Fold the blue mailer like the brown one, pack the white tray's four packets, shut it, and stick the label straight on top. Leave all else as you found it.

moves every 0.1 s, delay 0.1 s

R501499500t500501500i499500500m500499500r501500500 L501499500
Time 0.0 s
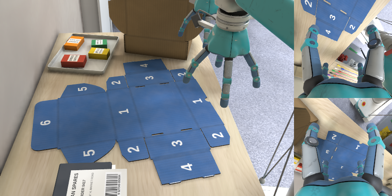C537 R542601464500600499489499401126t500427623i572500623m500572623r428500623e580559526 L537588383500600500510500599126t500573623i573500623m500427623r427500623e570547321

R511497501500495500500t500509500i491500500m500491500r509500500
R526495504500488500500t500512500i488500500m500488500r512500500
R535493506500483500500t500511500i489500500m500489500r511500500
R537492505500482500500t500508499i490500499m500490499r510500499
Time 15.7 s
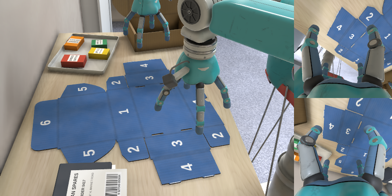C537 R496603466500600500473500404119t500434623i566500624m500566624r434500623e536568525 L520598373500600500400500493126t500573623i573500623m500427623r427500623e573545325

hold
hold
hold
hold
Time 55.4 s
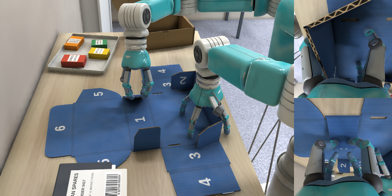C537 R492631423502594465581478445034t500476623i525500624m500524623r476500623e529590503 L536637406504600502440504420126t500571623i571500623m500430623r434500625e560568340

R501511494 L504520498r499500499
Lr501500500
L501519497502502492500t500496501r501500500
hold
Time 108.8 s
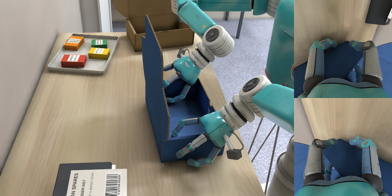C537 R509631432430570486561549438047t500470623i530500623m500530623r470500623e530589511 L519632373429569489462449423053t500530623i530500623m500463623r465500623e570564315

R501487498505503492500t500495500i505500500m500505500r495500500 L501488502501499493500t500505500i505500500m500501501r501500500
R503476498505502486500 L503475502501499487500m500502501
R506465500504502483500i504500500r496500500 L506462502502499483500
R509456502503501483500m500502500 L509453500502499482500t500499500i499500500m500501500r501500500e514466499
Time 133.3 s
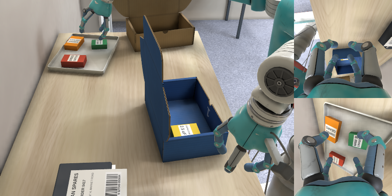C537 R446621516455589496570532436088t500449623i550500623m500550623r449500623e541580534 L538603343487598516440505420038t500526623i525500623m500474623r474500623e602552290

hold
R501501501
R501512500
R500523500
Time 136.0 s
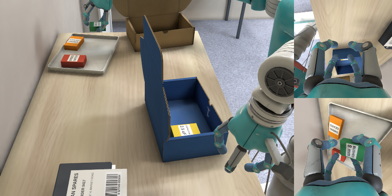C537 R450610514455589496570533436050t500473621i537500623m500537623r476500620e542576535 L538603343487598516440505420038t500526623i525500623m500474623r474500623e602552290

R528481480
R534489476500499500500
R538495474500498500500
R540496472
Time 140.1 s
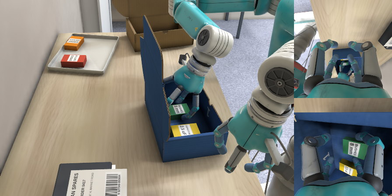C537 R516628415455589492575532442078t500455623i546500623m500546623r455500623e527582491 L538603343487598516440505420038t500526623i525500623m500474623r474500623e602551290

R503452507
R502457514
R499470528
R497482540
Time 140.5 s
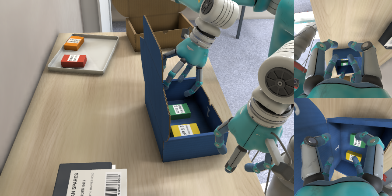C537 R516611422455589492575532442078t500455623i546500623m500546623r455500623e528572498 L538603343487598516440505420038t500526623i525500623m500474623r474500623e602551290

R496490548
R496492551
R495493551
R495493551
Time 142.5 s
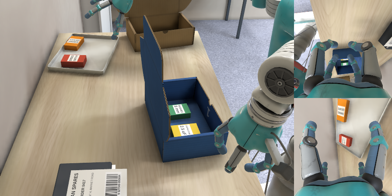C537 R455603501429570504547552429126t500423621i577500621m500577621r424500621e550574544 L538603343487598516440505420038t500526623i525500623m500474623r474500623e602552290

R459498525500506508500
R459499524500505508500
R459499524501505507500
R460499523501505507500
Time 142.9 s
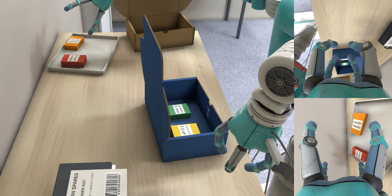C537 R436603512422562511535557426126t500423621i577500621m500577621r424500621e543578537 L538603343487598516440505420038t500526623i525500623m500474623r474500623e602552290

R465501520500504507500
R471507517500503506500
R479522513500503505500
R487534508
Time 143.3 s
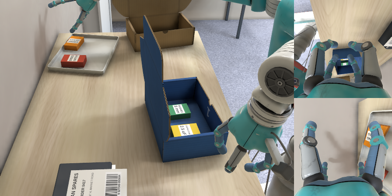C537 R423608519418555515526559424126t500423621i577500621m500577621r424500621e537583528 L538603343487598516440505420038t500526623i525500623m500474623r474500623e602552290

R494525504
R499507501500500501500
hold
R501498500
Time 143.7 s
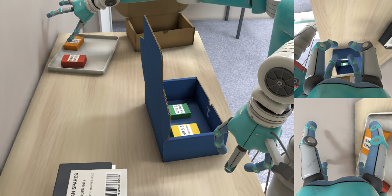C537 R421615520418554516525560424126t500423621i577500621m500577621r424500621e537586526 L538603343487598516440505420038t500526623i525500623m500474623r474500623e602552290

hold
R501500500
R501510499
R500522499
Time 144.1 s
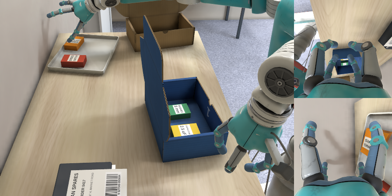C537 R421617520418554516525560424126t500423621i577500621m500577621r424500621e537587526 L538603343487598516440505420038t500526623i525500623m500474623r474500623e602552290

R500525499
R501520500t500507502i496500502m500498502r503500502
R501512500t500514502i488500502m500490502r511500502
R501506500i488500502m500489502r511500502
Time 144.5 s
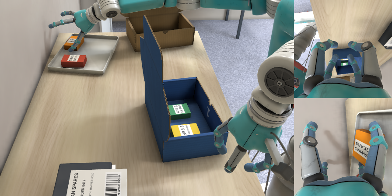C537 R421626520418554515525560424125t500433623i570500623m500571623r430500623e536592525 L538603343487598516440505420038t500526623i525500623m500474623r474500623e602552290

R501503501t500507500i488500501m500490501r511500501
Rt500506500i488500500m500487500r512500500
Rt500506500i501500500m500501500r511500500
Rt500506500r504500500
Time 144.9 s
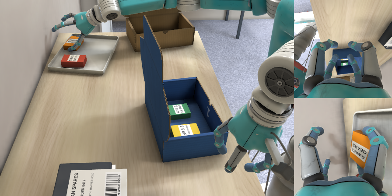C537 R421627520418555516525560424111t500441623i565500623m500566623r443500623e536592525 L538603343487598516440505420038t500526623i525500623m500474623r474500623e602552290

Rt500505500m500502501r504500500
Rt500499501i495500501m500495501
Ri488500502m500488502r509500501
Rt500501501i482500502m500482502r514500500
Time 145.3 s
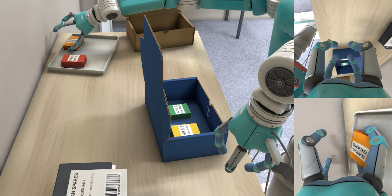C537 R421627520418555516525560424109t500442624i564500623m500564623r446500623e536592525 L538603343487598516440505420038t500526623i525500623m500474623r474500623e602552290

Rt500506501i480500502m500480502r516500500
hold
Rr506500500
Rr502500500
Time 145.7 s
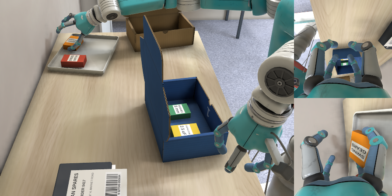C537 R421627520418555516525560424101t500447625i562500623m500562624r461500624e536592525 L538603343487598516440505420038t500526623i525500623m500474623r474500623e602552290

hold
R501486500
R501465500
R502451500t500498499i490500500m500491500r484500500
R505451498t500498498i489500499m500489499
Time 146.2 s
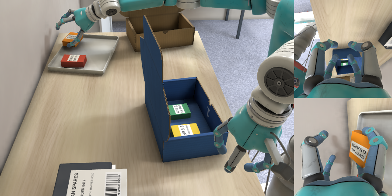C537 R421618520418554516525560424101t500448625i562500623m500562623r461500624e537587526 L538603343487598516440505420038t500526623i525500623m500474623r474500623e602552290

R511458494500499499500i487500499m500488499
R519467490500499498500i485500500m500486500e509482515
R527477486500498497500i484500501m500484500e513484520
R535487482500497497500i483500501m500483501e517488524
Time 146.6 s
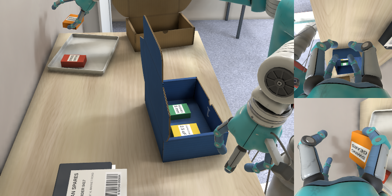C537 R427601516418556515527559424103t500446623i562500621m500562621r446500624e540579533 L538603343487598516440505420038t500526623i525500623m500474623r474500623e602552290

R540494478499496496500i481500501m500481501
R543495476499496496500i480500501m500480501
R545499475500496495500i478500501m500479501
R544498475500496495500i477500501m500477501
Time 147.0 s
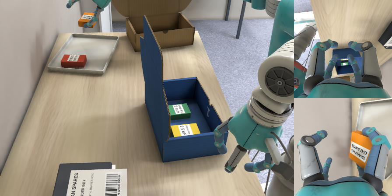C537 R447599505422561509536557426103t500446623i562500621m500562621r446500624e548575542 L538603343487598516440505420038t500526623i525500623m500474623r474500623e602552290

R544498475499496495500i475500501m500476501
R545498475499496495500i474500501m500474501
R545498476499496495500i473500501m500473501
R544498476500496495500i472500501m500471501
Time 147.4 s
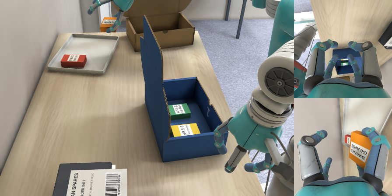C537 R467599494426567504544554428102t500446623i561500622m500562621r446500624e553572547 L538603343487598516440505420038t500526623i525500623m500474623r474500623e602552290

R544498475500496495500i471500500m500470500
R544497475499496496500i470500500m500469500
R544498474499496496500i468500500m500468500
R543498474500496496500i467500499m500466499
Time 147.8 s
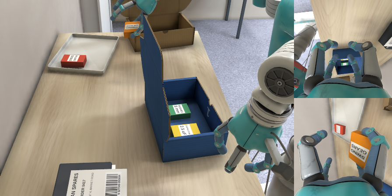C537 R484599484429571500551551430102t500446623i561500622m500561622r446500624e555569548 L538603343487598516440505420038t500526623i525500623m500474623r474500623e602552290

R540498471500496497500i466500499m500465499e493495493
R536498469499497498500i465500498m500464498
R532499465499497499500i463500498m500463498
R527499462499496501500i462500498m500462498
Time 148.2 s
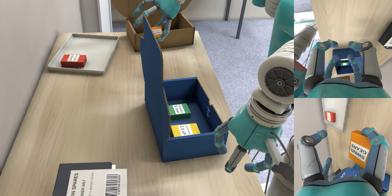C537 R501599471432573496556549433101t500446623i561500622m500560622r446500624e550568543 L538603343487598516440505420038t500526623i525500623m500474623r474500623e602552290

R523500459499496503500i461500497m500461497
R519500456500497505500i460500497m500460497
R515500453499497506500i459500496m500459496
R513500451499497507500i458500496m500458496
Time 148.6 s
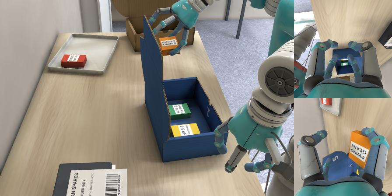C537 R510600452428569492557551436101t500446623i561500622m500560622r446500624e537571525 L538603343487598516440505420038t500526623i525500623m500474623r474500623e602552290

R512500450499497507500i457500495m500457495e478495445
R511501449499497508500i456500495m500456495e485482445
R511501450499498508500i455500494m500456494e491474445
R511503451498497507500m500456494e497475445
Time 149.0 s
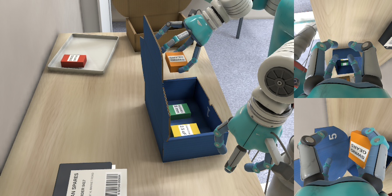C537 R515601427421560488553557437100t500446623i560500622m500559623r446500624e529565501 L538603343487598516440505420038t500526623i525500623m500474623r474500623e602552290

R508510461499497506500i455500494e500483455
R504522477499498504500e499501471
R500532490e497515484
R498538497
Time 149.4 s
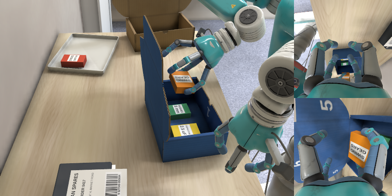C537 R517608416417554485550560438100t500446623i559500623m500559623r446500624e529564486 L538603343487598516440505420038t500526623i525500623m500474623r474500623e602552290

R499533499
R500524500
R500512501t500489500i465500500m500465500r489500499
Rt500485501i472500506m500472506r483500500
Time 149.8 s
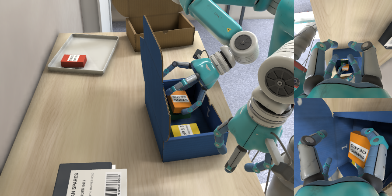C537 R516622415417554485551560438102t500444623i559500623m500559623r444500624e528571485 L538603343487598516440505420038t500526623i525500623m500474623r474500623e602552290

R501497500i475500506m500475506
Rt500492500i477500506m500477506
Ri478500504m500479504
Ri480500504m500480504
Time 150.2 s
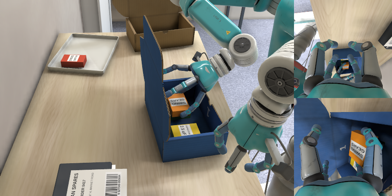C537 R516621415417554485551560438118t500430624i562500627m500561627r429500623e528571485 L538603343487598516440505420038t500526623i525500623m500474623r474500623e602552290

Ri481500503m500482503
Ri483500503m500484503
Ri485500503m500485503
R501500500i486500502m500487502
R501502500i488500502m500489502
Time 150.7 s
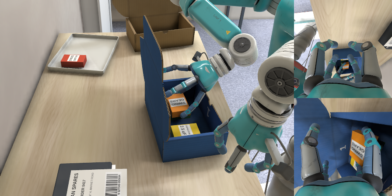C537 R516621415417554485551560438121t500429623i563500627m500562627r429500623e528571485 L538603343487598516440505420038t500526623i525500623m500474623r474500623e602552290

R501502500t500492496i499500499m500500499r492500496
Ri503500498m500503498
Ri505500497m500506497
R501498500i507500497m500507497
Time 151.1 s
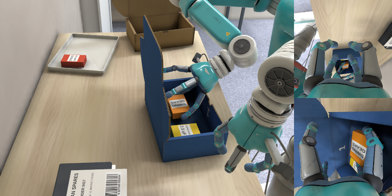C537 R516622415417554485551560438126t500422620i565500625m500566625r423500621e527572485 L538603343487598516440505420038t500526623i525500623m500474623r474500623e602552290

R500497500i508500497m500509496
Ri510500496m500510496
R501497500i508500497m500508497
R501497500i506500498
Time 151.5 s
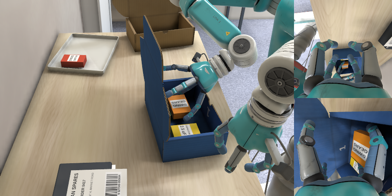C537 R516622415418554485551560438126t500421619i575500621m500575621r421500620e528572485 L538603343487598516440505420038t500526623i525500623m500474623r474500623e602552290

hold
hold
hold
R502476500
R504455500t500508504i494500503m500495503r504500503
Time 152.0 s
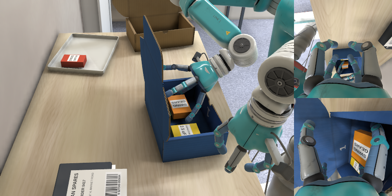C537 R516621415418555485551560438126t500421619i579500620m500579620r421500620e528569485 L538603343487598516440505420038t500526623i525500623m500474623r474500623e602552290

R505450504t500515503i486500503m500487503r512500503
R503458511501501499500t500514503m500487503r513500503
R497474527501501496500t500507501i490500501m500490501r512500502
R493489542501502493500t500500501i487500500m500488500r512500500
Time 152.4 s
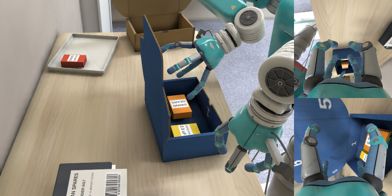C537 R516601420419557486552559438117t500435623i565500623m500566623r434500623e530559494 L538603343487598516440505420038t500526623i525500623m500474623r474500623e602552290

R491497550501502492500t500499500m500489500r512500500
R491498551501502493500t500503500i495500500m500495500r505500500
R491498551501502493500t500509499i497500500m500496500r504500500e522497559
R491498552501502492500t500510500e529494557
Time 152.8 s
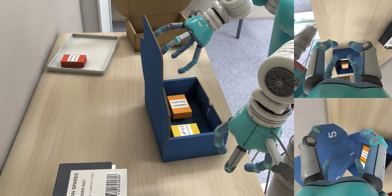C537 R513600440425565489556554437108t500436624i557500623m500557623r443500623e537558519 L538603343487598516440505420038t500526623i525500623m500474623r474500623e602552290

R491498551501502492500t500501500i492500500m500493500r508500500e533496555
R490498549501502493500t500499500i499500500m500499500r501500500
R485499544502502494500t500501500i497500500m500497500r503500500
R478500538501502495500t500508500i493500500m500492500r508500500
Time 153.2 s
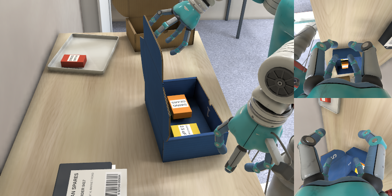C537 R507600464433574492560548436098t500441623i553500623m500553623r447500623e551557540 L538603343487598516440505420038t500526623i525500623m500474623r474500623e602552290

R469501529501503496500t500504500i502500500m500502500r498500500
R461502521501503498500
R455503514500503500500
R451503510500503501500
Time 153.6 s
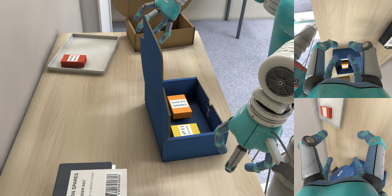C537 R493601473436576495560546435094t500446623i553500623m500553623r447500623e554560544 L538603343487598516440505420038t500526623i525500623m500474623r474500623e602552290

R450503509500504501500
R450503508500504501500
R451503508500503501500e483507483
R451503509500503501500e483505481
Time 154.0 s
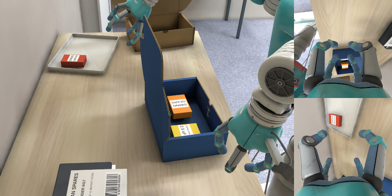C537 R468604478435576498556546431096t500445623i554500623m500555623r445500623e546563537 L538603343487598516440505420038t500526623i525500623m500474623r474500623e602552290

R450502509500503502500
R450503509500503502500
R451504509500503501500
R452503508500504501500
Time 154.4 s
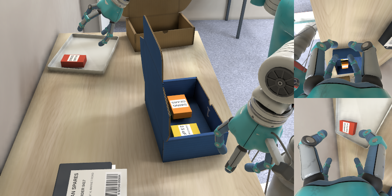C537 R448606481434575501553547429096t500445623i554500623m500555623r445500623e538567526 L538603343487598516440505420038t500526623i525500623m500474623r474500623e602552290

R457505507
R464510506500502501500
R475524504500502501500
R484535503
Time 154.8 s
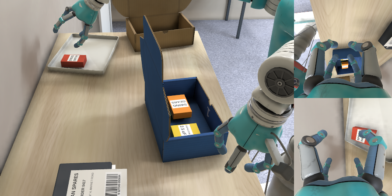C537 R430610484434575503550547427096t500445623i554500623m500555623r445500623e531574513 L538603343487598516440505420038t500526623i525500623m500474623r474500623e602552290

R493525502500501501500
R499507501
hold
hold
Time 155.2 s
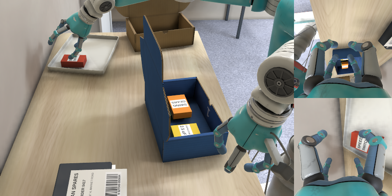C537 R427619485433574504548548427096t500445623i554500623m500555623r445500623e530578511 L538603343487598516440505420038t500526623i525500623m500474623r474500623e602552290

R501512500
R502524499
R503526499
R502520500t500504500i496500500m500496500r504500500e500507500
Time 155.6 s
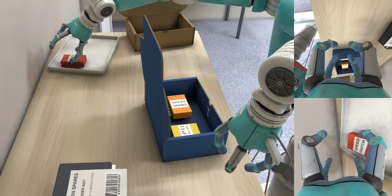C537 R428628485433574504548547426096t500445623i554500623m500555623r445500623e530582511 L538603343487598516440505420038t500526623i525500623m500474623r474500623e602552290

R501512500t500512500i488500500m500488500r512500500
R501504500i488500500
Rt500508500i488500500m500488500r512500500
Rt500504500i488500500m500488500r512500500
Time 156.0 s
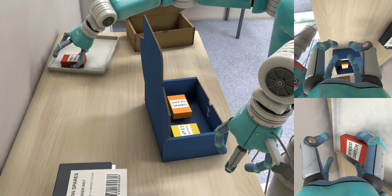C537 R428631485433574504548547426075t500456623i545500623m500544623r455500623e530583511 L538603343487598516440505420038t500526623i525500623m500474623r474500623e602552290

Rt500503500i499500500m500501500r511500500
Rt500509500i501500500m500502500r505500500
Rt500505500r505500500
Rt500505500
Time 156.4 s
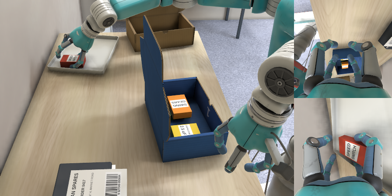C537 R428631485433574504548548426067t500464624i544500623m500544623r465500623e530583511 L538603343487598516440505420038t500526623i525500623m500474623r474500623e602552290

Rt500502499i497500499m500497499r503500499
Rt500505499i491500499m500491499r507500498
Rt500509497i485500497m500485497r512500496
Rt500509497i483500497m500483497r513500496
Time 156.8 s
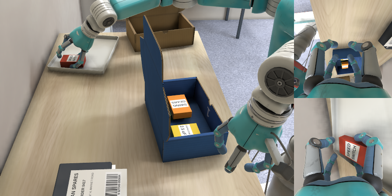C537 R428631485433574504548548426059t500469622i541500623m500541623r472500622e530583511 L538603343487598516440505420038t500526623i525500623m500474623r474500623e602552290

hold
hold
R500476500t500501500
R501454500
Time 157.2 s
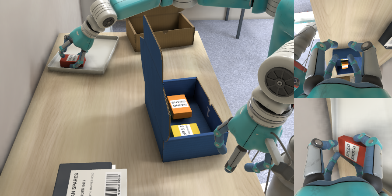C537 R428628485433574504548547426053t500475620i541500623m500540623r481500619e530581511 L538603343487598516440505420038t500526623i525500623m500474623r474500623e602552290

R504447500r500500501
R509454499
R517463497500498500500
R526472496500497500500r500500499
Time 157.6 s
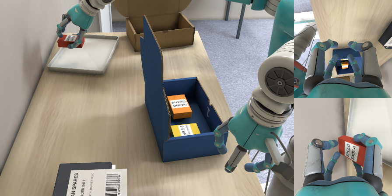C537 R432609484433574503549548427052t500475620i541500623m500540623r481500620e532571515 L538603343487598516440505420038t500526623i525500623m500474623r474500623e602552290

R537482494500497500500r500500499e515484530
R544490492500497500500e518486532
R549495491500496500500e520489532
R552498491500495500500e520491529
